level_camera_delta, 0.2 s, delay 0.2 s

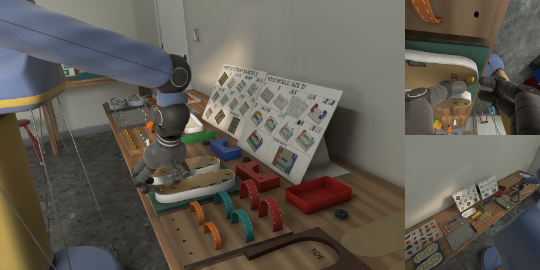R -164 434 888, -29 87 40, -91 -11 -41, 22, tips 0 -23 159, 15 21 160, -15 22 160. Base. Camera 474, -3 32 95, 100 9 0

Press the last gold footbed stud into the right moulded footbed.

R500493500496505501501t500500500i500500500m500500500 B500500500
